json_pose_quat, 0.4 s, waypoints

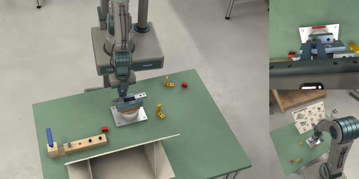R 391 -37 114, 0 0 -100, -11 99 0, 13. Base. Camera 1357 -195 1292, -63 14 -76, 19 98 3
{"arm": {"position": [0.391, -0.037, 0.114], "rotation": [0.001, -0.057, 0.998, 0.002], "gripper": 0.013}, "base": [0.000, 0.000, 0.000]}

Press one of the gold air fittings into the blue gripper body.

{"arm": {"position": [0.391, -0.037, 0.104], "rotation": [0.004, -0.057, 0.998, 0.002], "gripper": 0.000}}
